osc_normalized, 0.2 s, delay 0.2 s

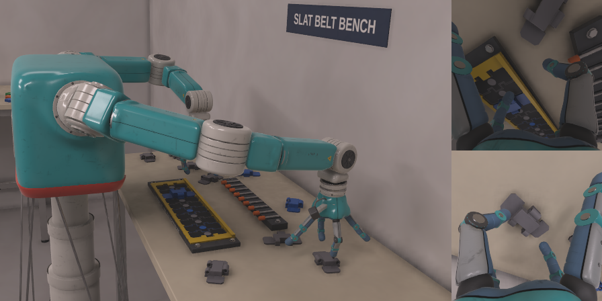R 531 -466 49, 0 0 -100, 21 98 0, 62, tips 0 -38 123, 94 0 111, 0 37 123, -94 0 111. L 396 77 67, 0 0 -100, 96 27 0, 62, tips 0 38 123, 96 0 109, 0 -38 123, -96 0 109. Base. Camera -88 -1376 586, 35 89 -29, 93 -36 3

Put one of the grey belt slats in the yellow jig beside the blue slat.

[0.000, 0.000, 0.000, 0.000, 0.000, 0.000, 0.02, 0.000, 0.000, 0.000, 0.000, 0.000, 0.000, 0.000, 0.000, 0.000, 0.000, 0.000, 0.000, 0.136, 0.124, -0.085, 0.001, -0.015, 0.114, 0.02, 0.000, 0.000, 0.000, 0.000, 0.000, 0.000, 0.000, 0.000, 0.000, 0.000, 0.000, 0.000, 0.000, 0.000, 0.000]
